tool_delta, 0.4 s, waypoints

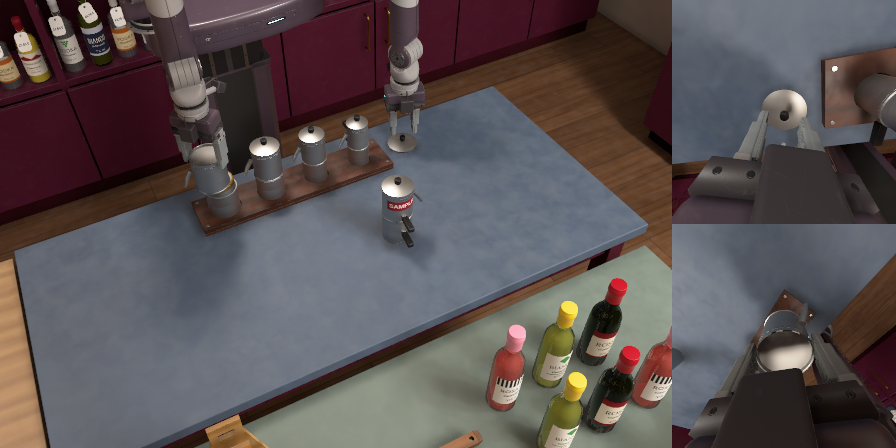R -334 951 1112, 0 100 0, -94 0 34, 75. L 117 1094 1366, 0 100 0, -100 0 -9, 44. Base. Camera 1972, -4 73 69, 100 5 0

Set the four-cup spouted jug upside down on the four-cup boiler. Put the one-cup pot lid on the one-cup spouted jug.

R486502503500501500490 L500501499500500500500 B500500500
